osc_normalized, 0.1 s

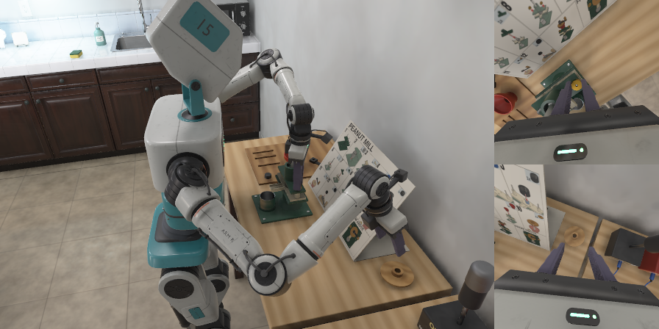R 572 -333 181, 39 16 -91, 36 -93 0, 60. L 387 -10 149, 1 0 -100, -36 -93 -1, 25. Base. Camera 171 -1033 924, 4 83 -56, 100 -7 -3

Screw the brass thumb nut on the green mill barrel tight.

[0.000, 0.000, 0.000, 0.000, 0.000, 0.000, 0.06, 0.000, 0.000, 0.000, 0.002, 0.005, -0.328, 1.00, 0.000, 0.000, 0.000]
